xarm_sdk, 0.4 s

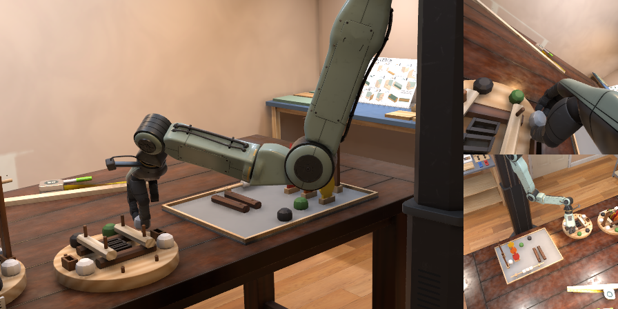R 589 210 986, 0 0 -100, 90 -43 0, 31, tips 19 31 148, 30 82 150, 8 81 149, -14 52 67. Base. Camera -618 1059 1504, 70 -67 -25, -70 -71 -5
arm.set_servo_cartesian([589.0, 209.7, 985.8, 179.9, 0.1, 64.6])
arm.set_gripper_position(230)
arm.move_thumb(19.1, 31.2, 148.4)
arm.move_index(30.2, 82.2, 149.7)
arm.move_middle(7.6, 80.9, 149.4)
arm.move_ring(-13.9, 52.1, 67.0)
base.move(0.0, 0.0, 0.0)

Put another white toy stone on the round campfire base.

arm.set_servo_cartesian([588.9, 209.3, 981.5, 179.8, 0.0, 64.6])
arm.set_gripper_position(121)
arm.move_thumb(19.0, 48.5, 143.7)
arm.move_index(29.5, 76.1, 148.4)
arm.move_middle(7.4, 70.9, 145.7)
arm.move_ring(-13.9, 52.1, 66.9)
